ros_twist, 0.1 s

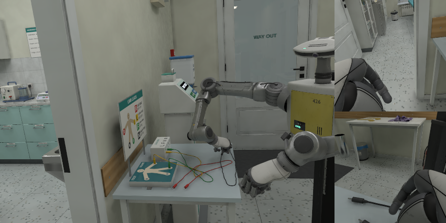R 313 -428 44, -25 -52 -82, -90 43 0, 11, tips 17 32 122, 18 70 124, 7 47 80, -11 44 71. L 601 206 185, -9 -42 -90, -97 22 0, 10, tips 17 -32 123, 18 -70 124, 7 -47 80, -11 -43 71. Base. Camera 1111 829 652, -34 -91 -23, -93 37 -8

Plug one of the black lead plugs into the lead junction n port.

right_twist: {linear: {x: 0.000, y: 0.000, z: 0.000}, angular: {x: 0.00, y: 0.00, z: 0.00}}
right_gripper: {position: 0.011}
right_thumb: {thumb_x: 0.000, thumb_y: 0.000, thumb_z: 0.000}
right_index: {index_x: 0.000, index_y: 0.000, index_z: 0.000}
right_middle: {middle_x: 0.000, middle_y: 0.000, middle_z: 0.000}
right_ring: {ring_x: 0.000, ring_y: 0.000, ring_z: 0.000}
left_twist: {linear: {x: -0.001, y: -0.004, z: 0.001}, angular: {x: 0.00, y: 0.00, z: 0.00}}
left_gripper: {position: 0.010}
left_thumb: {thumb_x: 0.000, thumb_y: 0.000, thumb_z: 0.000}
left_index: {index_x: 0.000, index_y: 0.000, index_z: 0.000}
left_middle: {middle_x: 0.000, middle_y: 0.000, middle_z: 0.000}
left_ring: {ring_x: 0.000, ring_y: 0.000, ring_z: 0.000}
cmd_vel: {linear: {x: 0.000, y: 0.000}, angular: {z: 0.00}}
